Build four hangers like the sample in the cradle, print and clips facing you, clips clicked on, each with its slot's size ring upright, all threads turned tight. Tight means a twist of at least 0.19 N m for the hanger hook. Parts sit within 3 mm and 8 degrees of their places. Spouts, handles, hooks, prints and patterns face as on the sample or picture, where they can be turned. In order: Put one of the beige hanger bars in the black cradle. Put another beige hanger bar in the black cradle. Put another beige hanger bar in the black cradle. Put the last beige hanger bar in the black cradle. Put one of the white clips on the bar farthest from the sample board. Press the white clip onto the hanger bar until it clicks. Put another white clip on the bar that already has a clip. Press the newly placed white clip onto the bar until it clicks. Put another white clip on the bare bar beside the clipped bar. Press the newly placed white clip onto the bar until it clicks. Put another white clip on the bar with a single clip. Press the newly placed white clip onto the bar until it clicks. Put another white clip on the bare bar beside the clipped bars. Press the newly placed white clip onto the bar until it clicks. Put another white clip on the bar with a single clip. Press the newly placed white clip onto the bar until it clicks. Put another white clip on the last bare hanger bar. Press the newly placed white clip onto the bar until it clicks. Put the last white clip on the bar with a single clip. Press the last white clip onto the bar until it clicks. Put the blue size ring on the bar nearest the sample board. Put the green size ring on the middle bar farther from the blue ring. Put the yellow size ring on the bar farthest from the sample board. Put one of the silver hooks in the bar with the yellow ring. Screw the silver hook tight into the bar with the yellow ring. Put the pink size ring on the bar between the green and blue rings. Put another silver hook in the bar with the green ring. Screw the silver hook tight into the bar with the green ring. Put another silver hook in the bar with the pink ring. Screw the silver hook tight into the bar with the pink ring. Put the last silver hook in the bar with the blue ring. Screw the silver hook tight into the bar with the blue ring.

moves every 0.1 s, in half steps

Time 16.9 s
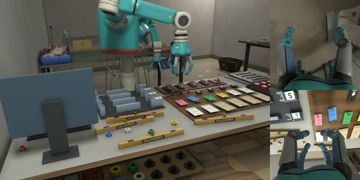C519 R544563486500600500584500446044t500471623i528500623m500528623r472500623e474489490 L541622725500600500534500406126t500573623i573500623m500427623r427500623e528519777

Re491532502 L500546500e496550499
Re494530501 L500544500e496550499
Re493528503 L498546500e496552499
Re493530503 L498544500e498550500
R500498502e495534503 L500544500e498548500
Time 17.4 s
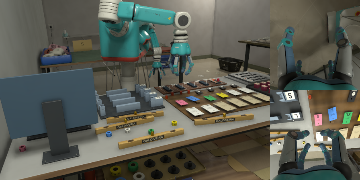C519 R544564486500600500584500446044t500471623i528500623m500528623r472500623e472497491 L541635725500600500534500406126t500573623i573500623m500427623r427500623e528532777

Re496536501 L500544500e498550500
Re496534501 L500542500e498548500
Re498534502 L500540502e498544500
Re498534502 L498540502e498546500
Re498534502 L498542500e500546500
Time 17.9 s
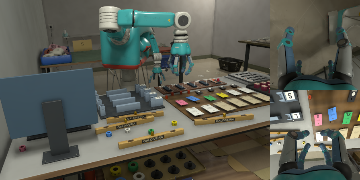C519 R544564486500600500584500446044t500471623i528500623m500528623r472500623e471506491 L541647725500600500534500406126t500573623i573500623m500427623r427500623e527544778

Re500534502 L500542500e500548500
Re500536502 L500540500e500546500
Re502540500 L498538500e500544500
Re502538500 L500536500502500500500e500542500
Re502534500 L500536500e500540500
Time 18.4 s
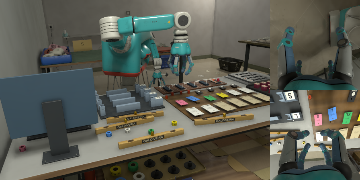C519 R544563486500600500584500446044t500471623i528500623m500528623r472500623e472516491 L541657725500600501534500406126t500573623i573500623m500427623r427500623e527555778

Re502530500 L500534500e500538500
Re504530501 L500532502e498534502
R500500500e504532501 L498530500e500534502
Re506534501 L500528500e500532502
Re506530501 L500526500e500528502
